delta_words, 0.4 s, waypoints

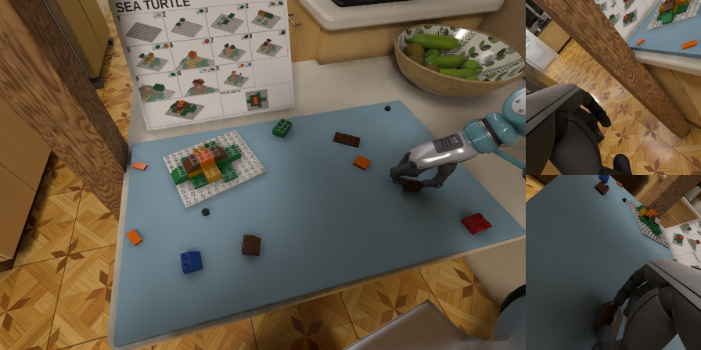R 320 444 319, 0 100 0, -99 0 14, 17, tips 17 23 106, 17 67 108, 7 44 74. L -471 336 45, 0 100 0, -2 0 -100, 26, tips 16 -18 106, 16 -76 108, 6 -44 74. Base. Head -24 52. Camera 471, 0 79 61, 100 0 0

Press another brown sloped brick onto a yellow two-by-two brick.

R up 6 close 17t500509497i501492496m500500495 L open 1t500500500i500500500m500500500 B500500500
